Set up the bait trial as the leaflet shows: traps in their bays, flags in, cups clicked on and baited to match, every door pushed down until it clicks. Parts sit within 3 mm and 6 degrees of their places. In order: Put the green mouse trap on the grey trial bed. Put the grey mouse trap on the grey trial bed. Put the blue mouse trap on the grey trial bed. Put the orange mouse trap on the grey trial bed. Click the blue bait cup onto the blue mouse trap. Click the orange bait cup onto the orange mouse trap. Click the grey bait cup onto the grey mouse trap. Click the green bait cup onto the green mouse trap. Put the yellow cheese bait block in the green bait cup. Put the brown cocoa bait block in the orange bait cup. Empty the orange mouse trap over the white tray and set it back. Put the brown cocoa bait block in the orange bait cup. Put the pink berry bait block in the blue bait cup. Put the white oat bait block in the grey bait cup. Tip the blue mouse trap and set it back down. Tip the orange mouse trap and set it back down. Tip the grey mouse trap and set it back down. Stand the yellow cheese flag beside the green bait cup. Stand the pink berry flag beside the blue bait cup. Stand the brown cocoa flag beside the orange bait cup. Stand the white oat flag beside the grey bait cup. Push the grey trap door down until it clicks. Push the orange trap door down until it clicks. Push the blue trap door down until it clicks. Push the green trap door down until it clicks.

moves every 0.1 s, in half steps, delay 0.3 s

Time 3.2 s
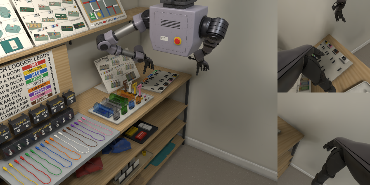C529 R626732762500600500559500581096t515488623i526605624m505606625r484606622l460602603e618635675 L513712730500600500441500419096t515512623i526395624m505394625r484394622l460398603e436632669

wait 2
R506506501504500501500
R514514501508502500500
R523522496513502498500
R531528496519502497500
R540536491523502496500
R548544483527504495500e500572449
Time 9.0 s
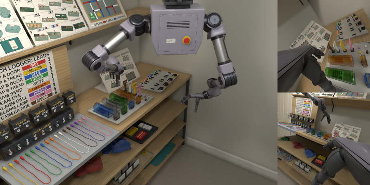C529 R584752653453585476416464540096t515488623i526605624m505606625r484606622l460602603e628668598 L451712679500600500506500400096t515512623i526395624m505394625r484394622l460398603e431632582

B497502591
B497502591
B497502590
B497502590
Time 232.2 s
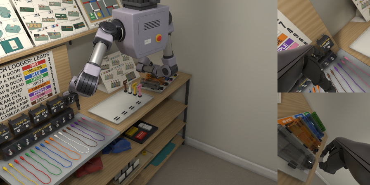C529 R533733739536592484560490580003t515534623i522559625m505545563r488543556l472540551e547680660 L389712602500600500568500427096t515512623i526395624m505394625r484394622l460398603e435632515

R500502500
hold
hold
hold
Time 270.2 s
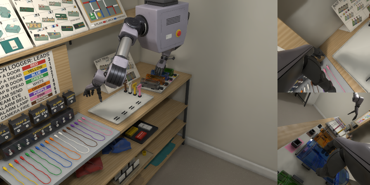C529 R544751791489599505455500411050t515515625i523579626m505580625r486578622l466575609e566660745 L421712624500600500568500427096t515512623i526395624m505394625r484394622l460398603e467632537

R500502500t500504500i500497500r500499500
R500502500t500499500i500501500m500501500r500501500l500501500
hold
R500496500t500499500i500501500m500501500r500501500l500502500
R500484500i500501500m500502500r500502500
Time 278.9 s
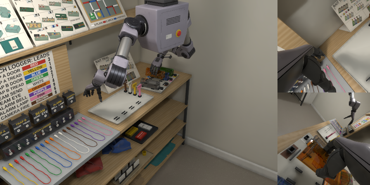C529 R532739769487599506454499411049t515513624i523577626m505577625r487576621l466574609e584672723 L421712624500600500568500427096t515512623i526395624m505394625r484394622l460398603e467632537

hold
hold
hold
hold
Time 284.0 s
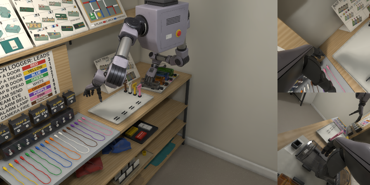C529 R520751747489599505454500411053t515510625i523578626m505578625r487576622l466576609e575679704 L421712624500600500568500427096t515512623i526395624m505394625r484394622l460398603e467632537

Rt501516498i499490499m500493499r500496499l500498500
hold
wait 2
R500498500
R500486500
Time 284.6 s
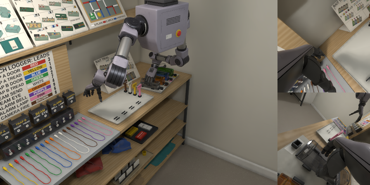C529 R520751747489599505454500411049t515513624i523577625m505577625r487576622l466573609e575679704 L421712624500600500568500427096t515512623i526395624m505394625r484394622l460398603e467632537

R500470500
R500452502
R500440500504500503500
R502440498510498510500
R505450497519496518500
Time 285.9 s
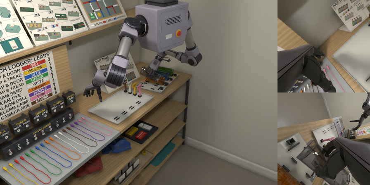C529 R520729747463587532458515411049t515512624i523577625m505577625r487576622l467573609e597675696 L421712624500600500568500427096t515512623i526395624m505394625r484394622l460398603e467632537

R505474497526494523500
R503476496523496521500
R502482498517496516500
R502488500512498512500
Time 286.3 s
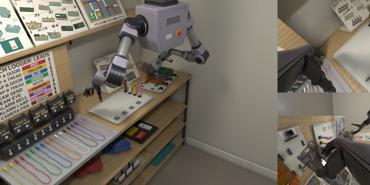C529 R520722747448572546458525413049t515512624i523577625m505577625r487576622l466573609e608669691 L421712624500600500568500427096t515512623i526395624m505394625r484394622l460398603e467632537

R502494500507498505500
R497500493
R479512463
R469518441500500502500
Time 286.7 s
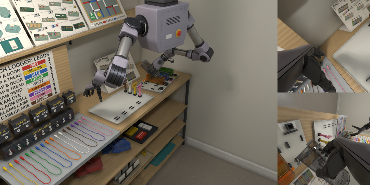C529 R521719747440560552457531415049t515512624i523577625m505577625r487576622l467573609e616665689 L421712624500600500568500427096t515512623i526395624m505394625r484394622l460398603e467632537

R489504482
R523486541
R530482557
R512492523
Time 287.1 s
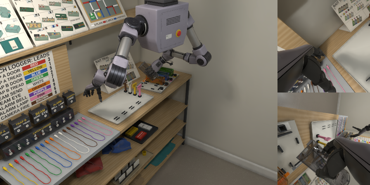C529 R516721739439560552457530415049t515512624i523577625m505577625r487576622l466573609e609668680 L421712624500600500568500427096t515512623i526395624m505394625r484394622l460398603e467632537

hold
hold
hold
hold
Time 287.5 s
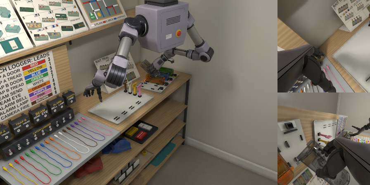C529 R520719747439560552457530415049t515512624i523577625m505577625r487576622l466573609e616664689 L421712624500600500568500427096t515512623i526395624m505394625r484394622l460398603e467632537

R500504500495502495500
R500510502490502490500
R497516504483504484500
R497520504477504479500
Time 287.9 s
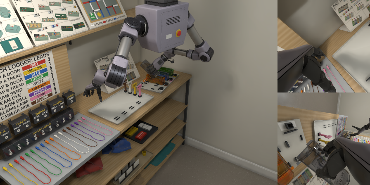C529 R520719747439560552457530415049t515512624i523577625m505577625r487576622l466573609e616664689 L421712624500600500568500427096t515512623i526395624m505394625r484394622l460398603e467632537

R496524501474506475500
R495526503471506472500
R495528503470506474500
R497528506470506474500
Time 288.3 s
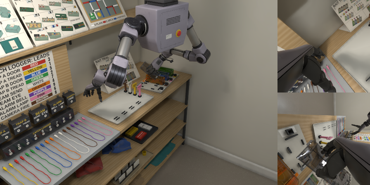C529 R520724747451576543458523412049t515512624i523577625m505577625r487576622l466573609e607670692 L421712624500600500568500427096t515512623i526395624m505394625r484394622l460398603e467632537

R495528503471508472500
R495528505469508472500
R495528505470506474500
R497530506472506474500
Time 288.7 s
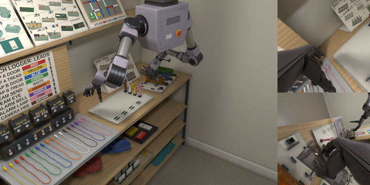C529 R520729747466589529458513410049t515512624i523577625m505577625r487576622l466573609e598674695 L421712624500600500568500427096t515512623i526395624m505394625r484394622l460398603e467632537

R496542501477504479500t501517498
R496550501483504484500
R500548500
R500538502
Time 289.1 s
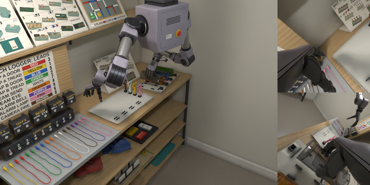C529 R520738747486599510455502411049t515512624i523577625m505577625r487576622l466573609e582678703 L421712624500600500568500427096t515512623i526395624m505394625r484394622l460398603e467632537

R502524500
hold
R500500500
hold
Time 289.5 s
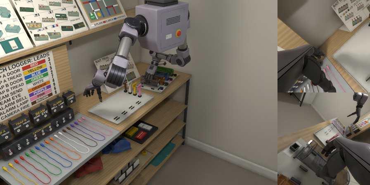C529 R520745747489599505454500411049t515512624i523577625m505577625r487576622l466573609e577679704 L421712624500600500568500427096t515512623i526395624m505394625r484394622l460398603e467632537

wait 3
R500510500500498500500
R500522500
R498524500
R500518500
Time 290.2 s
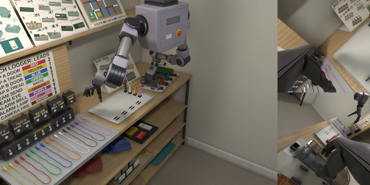C529 R520746747489599506454500411049t515512624i523577625m505577625r487576622l466573609e576679704 L421712624500600500568500427096t515512623i526395624m505394625r484394622l460398603e467632537

R500510500
hold
hold
hold
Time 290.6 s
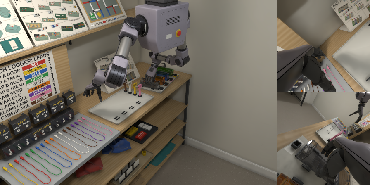C529 R520751747489599506455500411049t515512624i523577625m505577625r487576622l466573609e575679704 L421712624500600500568500427096t515512623i526395624m505394625r484394622l460398603e467632537

R500502500t500509500i500496500m500497500r500499500
Rt500501500i500499500m500499500r500499500
Rt500499500i500501500m500501500r500501500l500501500
R500496500r500501500
R500484500t500499500i500501500m500502500r500502500l500502500
R500472500i500501500r500502500l500502500
R500464502t500496500i501505500m500505500r500505500l499505500
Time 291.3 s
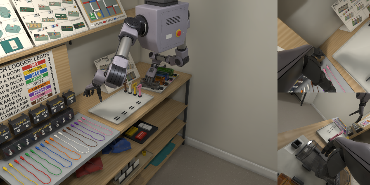C529 R520751747489599506455500411053t515510624i523578625m505578625r487577622l466573609e575679704 L421712624500600500568500427096t515512623i526395624m505394625r484394622l460398603e467632537

R500460502t500494500i501509500m500509500r499510500l498512500
R500452500t500491500i501511500m500512500r499513500l497515499
R500446500498498500500t500490500i501511500m500512500r499513500l497514498
R500452500i501509500m500510500r499510500l498509497
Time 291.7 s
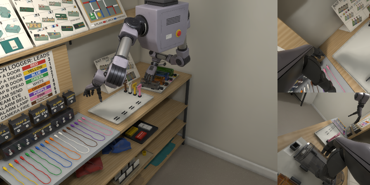C529 R520745747489599506455501411058t515508624i524581625m505581625r486580622l466577610e576679704 L421712624500600500568500427096t515512623i526395624m505394625r484394622l460398603e467632537

R500464502
R500482498
hold
R500500500
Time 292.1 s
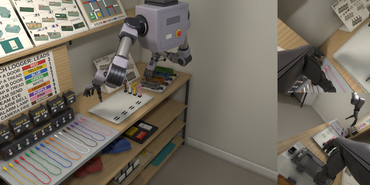C529 R520735747489599505456500410082t515497624i525595626m505595625r485595622l462592608e580678704 L421712624500600500568500427096t515512623i526395624m505394625r484394622l460398603e467632537

hold
hold
Rt500499500i500502500m500494499r500498500
Rt500496500i500504500m500473492r502482498l501496501
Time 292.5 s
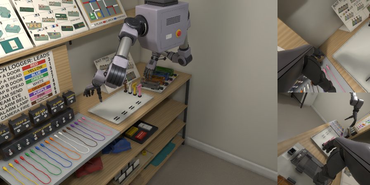C529 R520734747489599505456500410084t515497624i525596625m505597625r485597622l462592608e580678705 L421712624500600500568500427096t515512623i526395624m505394625r484394622l460398603e467632537

Rt500493499i500507499m500452471r504454481l507468500
Rt501493498i501507499m500456455r504447456l511447479
Rr502465449l509453453
Rt500497499m500493480r500487467l504478455
Rm500498493l500498474
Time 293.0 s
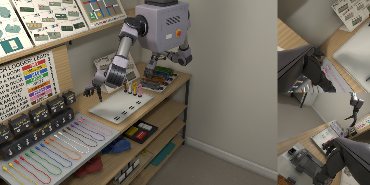C529 R520734747489599505456500410076t515493624i525600625m505569616r487575619l464583611e580678705 L421712624500600500568500427096t515512623i526395624m505394625r484394622l460398603e467632537

Rm500500495r500500495l500500493
Rm500500496l500501496
hold
R500498500500502500500t500507502i499494501
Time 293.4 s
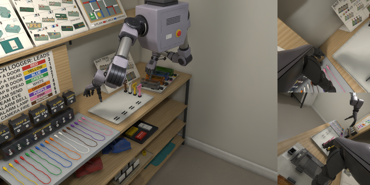C529 R520734747489599505456500410071t515488623i526605624m505543578r489539570l473537563e580678705 L421712624500600500568500427096t515512623i526395624m505394625r484394622l460398603e467632537

R502494502503508505500t500508502i499495502l500500499
R507490505504516511500t500515503i499488503m500500498r500500498l500500498
R513484507505522515500t500502500i500497500m500500499r500500499l500500499
R513480509506526520500t500505501i500494501
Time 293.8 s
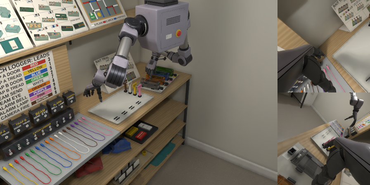C529 R520733747489599505455500411067t515491624i526602625m505544574r489540567l473538560e582678705 L421712624500600500568500427096t515512623i526395624m505394625r484394622l460398603e467632537

R513478509508528520500t500511501i499489501m500500498r500500498l500500498
R513480509506526520500t500497499i500502499m500500501r500500501l500500501
R509484506505520515500t500494499
R507490503504514511500
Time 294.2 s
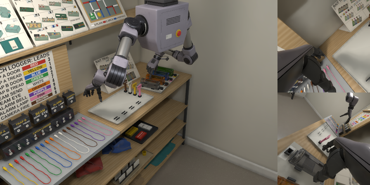C529 R522730749480597512441498420055t515499625i525595627m505544573r489540565l473538559e597673705 L421712624500600500568500427096t515512623i526395624m505394625r484394622l460398603e467632537

hold
hold
hold
hold
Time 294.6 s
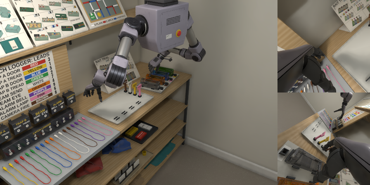C529 R523727750473595519431495427059t515496625i525597626m505543574r489540566l473538559e606669704 L421712624500600500568500427096t515512623i526395624m505394625r484394622l460398603e467632537

B500502500
B501510500
R498500500 B502523500
B502538500
B503550500
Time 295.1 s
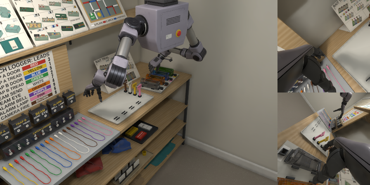C529 R523727750473594519431495428061t515495625i525597626m505544574r489540566l473538560e605669704 L420712624500600500568500427096t515512623i526395624m505394625r484394622l460398603e466632536

B503558500
B504563501
B504563501
B504558500
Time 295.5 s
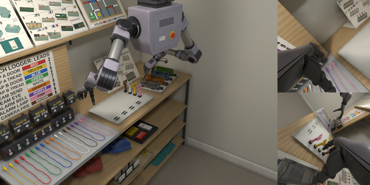C529 R510727740473594519431494428061t515495625i525597626m505544574r489540566l473538560e596669696 L408712613500600500568500427096t515512623i526395624m505394625r484394622l460398603e456632528

B503552500
B503541500
B502527500
B501511500
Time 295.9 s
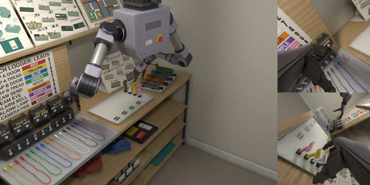C529 R490727723473594519431494428061t515495625i525597626m505544574r489540566l473538560e576669679 L388712597500600500569500427096t515512623i526395624m505394625r484394622l460398603e437632512

hold
hold
hold
hold
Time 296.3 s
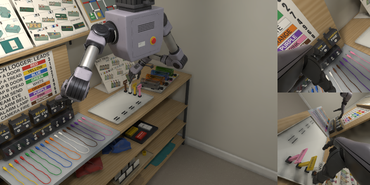C529 R483727717473594519431495428061t515495625i525597626m505544574r489540566l473538560e566669671 L381712591500600500569500427096t515512623i526395624m505394625r484394622l460398603e427632504

hold
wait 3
R502514500500498500500t500503500i499496500
R502530500500496500500t500506500i499493500
R500538498t500509500i499490500
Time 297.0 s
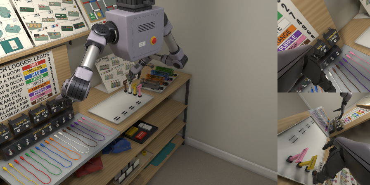C529 R483727717473594519431495428061t515495625i525597626m505544574r489540566l473538560e566669672 L381712591500600500569500427096t515512623i526395624m505394625r484394622l460398603e427632504

R500534498t500511500i499489500
R502528500t500510500i499489500
R500520500t500510500i499489500
R500510500t500510500i499489500
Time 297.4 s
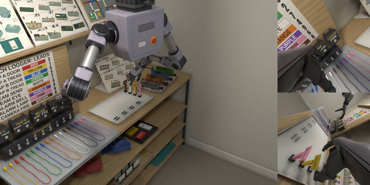C529 R483733717472594518433494426046t515504625i524587626m505544574r489540566l473538560e563671670 L381712591500600500569500427096t515512623i526395624m505394625r484394622l460398603e427632504

R500504500t500509500i500495500
Rt500508500i500495500
Rt501500499i500495499
Rt501507499i499486498m500500497r500500497l500500498
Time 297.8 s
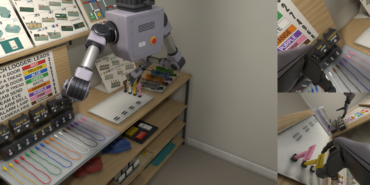C529 R483736717472594518433494426031t515514625i523576626m505544574r489540566l473538560e562672670 L381712591500600500569500427096t515512623i526395624m505394625r484394622l460398603e427632504

Rt502515497i499480495
Rt501519497m500500497r500500497l500500497
R500488500t502523496i499480495m500500497r500500497
R500474500m500500497r500500497l500500498
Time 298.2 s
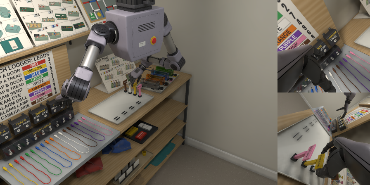C529 R483736717472594518433494426030t515513624i523573625m505544572r489540564l473538558e562672670 L381712591500600500569500427096t515512623i526395624m505394625r484394622l460398603e427632504

R500458502m500500497r500500497l500500498
R501444504500502500500t503521497m500500497r500500497l500500498
R511426516496510497500
R523416531494522491500i498479494m500500497r500501497l500501498
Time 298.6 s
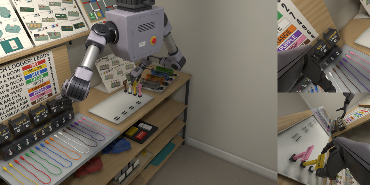C529 R483733717472594518432495426029t514515624i523573626m505544569r489540561l473538556e563671670 L381712591500600500569500427096t515512623i526395624m505394625r484394622l460398603e427632504

R533432551490536486500
R542458565489548482500t504521496m500500497l500501498
R551478575487556481500m500501498r500501499l500501498
R552488577487556481500
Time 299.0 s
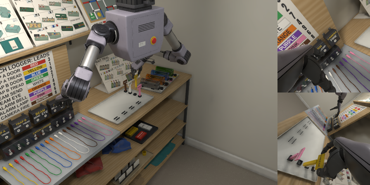C529 R486717722478596519425496434029t513515624i523573626m505544566r488541558l473538554e572664678 L381712591500600500569500427096t515512623i526395624m505394625r484394622l460398603e427632504

R553494575489558482500
R555494576491560482500t504521496m500501499r500501499l500501499
R557494574493560482500
R557492572493560482500
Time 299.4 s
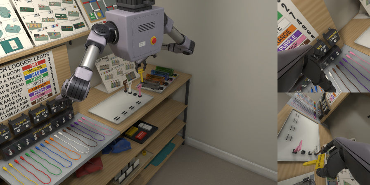C529 R497713737498599514406503467029t514515624i523573626m505545563r488542556l472539551e582651690 L381712591500600500569500427096t515512623i526395624m505394625r484394622l460398603e427632504

R559494572493562484500
R564494571495562485500
R564494567497562485500
R565494565498562487500
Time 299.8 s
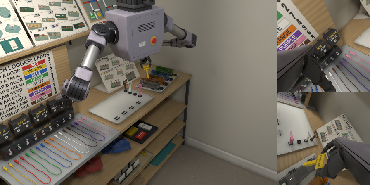C529 R510712751515599505401514509029t514515624i523573626m505545562r488543556l472540551e586641697 L381712591500600500569500427096t515512623i526395624m505394625r484394622l460398603e427632504

R565494563498562487500
R570494562500564488500
R572494559502564488500
R575494557502562490500
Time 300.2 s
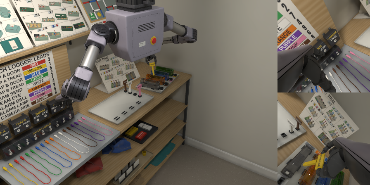C529 R523710765524597493417524550029t514515624i523573626m505545562r488543556l472540551e588633702 L381712591500600500569500427096t515512623i526395624m505394625r484394622l460398603e427632504

R575494557504562491500
R579492556504564491500t505521496
R580494550506562491500
R582494550506562491500
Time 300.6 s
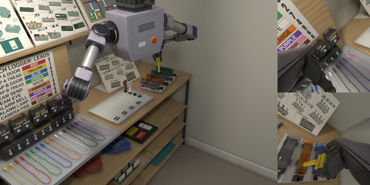C529 R538709777525595482449529581030t514515624i523573626m505545562r488543556l472540551e588629705 L381712591500600500569500427096t515512623i526395624m505394625r484394622l460398603e427632504

R582494548507564493500
R583494546509564494500
R587496545511562494500
R587502545511560494500
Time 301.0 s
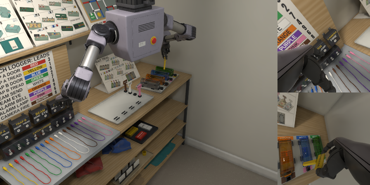C529 R557707789519595474496527596030t516514624i523573626m505545562r488543556l472540551e585631707 L381712591500600500569500427096t515512623i526395624m505394625r484394622l460398603e427632504

R585522543511560494500t502521496
R578546539511554494500
R556576525509540496500
R536590515507526495500
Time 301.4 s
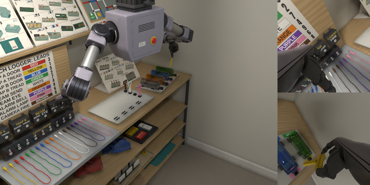C529 R573707797512596475534520592030t516514624i523573626m505545562r488543556l472540551e581635709 L381712591500600500569500427096t515512623i526395624m505394625r484394622l460398603e427632504

R513580505503512496500
R502558502
R498530502
R496514499
